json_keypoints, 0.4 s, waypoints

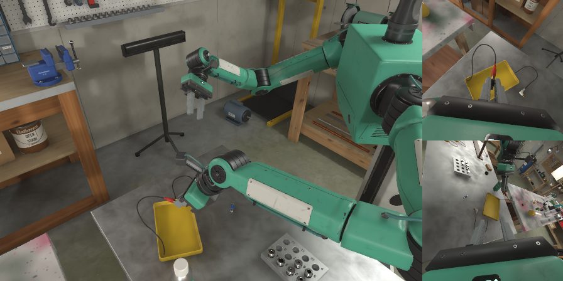R 638 107 234, -5 85 -52, 60 44 67, 34. L 632 408 153, 61 -18 -77, -28 -96 0, 9. Camera 488 916 750, 10 -79 -61, -99 -11 -1
{"right": {"points": [644.8, 4.2, 295.9, 622.1, 94.8, 215.8, 654.8, 118.7, 252.1]}, "left": {"points": [559.0, 429.5, 245.5, 627.9, 394.1, 152.7, 636.1, 422.2, 152.7]}}

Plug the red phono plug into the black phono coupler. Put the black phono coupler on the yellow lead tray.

{"right": {"points": [644.6, 4.3, 295.8, 621.9, 95.0, 215.7, 654.7, 118.9, 252.0]}, "left": {"points": [558.6, 431.2, 167.9, 629.0, 400.5, 75.1, 634.5, 420.1, 75.1]}}
